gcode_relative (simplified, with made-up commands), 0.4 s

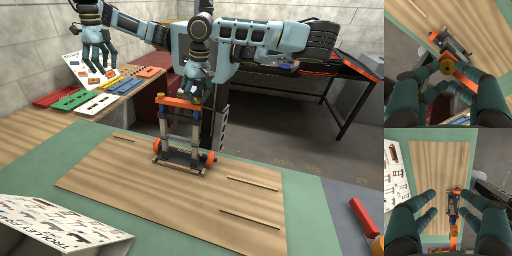R 463 -188 440, -2 0 -100, -97 -22 1, 40, tips 18 -28 131, 19 28 131, -19 28 131, -19 -28 131. L 355 129 363, -5 -7 -100, 81 -59 0, 21, tips 19 17 131, 19 -20 131, -19 -6 127, -19 7 127. Base. Camera 876 408 652, -71 -39 -58, -50 86 3

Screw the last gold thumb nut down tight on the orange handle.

T1 G91 G1 X0.0 Y0.0 Z0.0 A0.0 B0.0 C0.0 S40.2
T2 G91 G1 X-4.4 Y14.3 Z-0.2 A0.0 B0.0 C-49.0 S6.1
